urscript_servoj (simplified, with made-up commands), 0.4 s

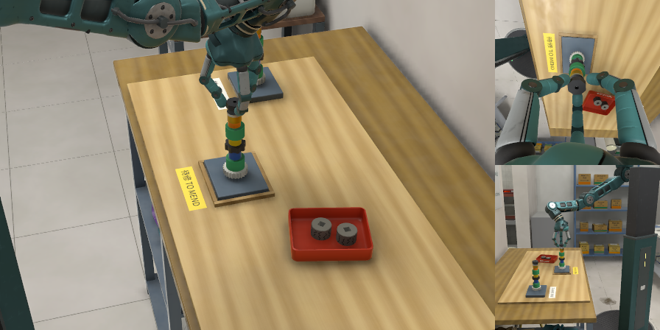R joints -83 55 33 33 -112 58, 88 520 195, 0 0 -100, 86 52 0, 31, tips 0 -23 153, 22 13 152, -20 11 152. Torso joints 822. Base. Camera 878 -333 962, -52 59 -62, 75 67 0
servoj([-1.4483, 0.9617, 0.5755, 0.5758, -1.9505, 1.0086])
rq_move(202)
set_thumb([0.000, -0.023, 0.153])
set_index([0.022, 0.013, 0.152])
set_middle([-0.020, 0.011, 0.152])
set_torso([0.822])
set_base([0.000, 0.000, 0.0000])

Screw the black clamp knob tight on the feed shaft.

servoj([-1.4233, 0.7756, 0.9632, 0.7078, -1.8222, 1.5351])
rq_move(235)
set_thumb([0.000, -0.016, 0.149])
set_index([0.011, 0.006, 0.148])
set_middle([-0.009, 0.005, 0.148])
set_base([0.000, 0.000, 0.0001])
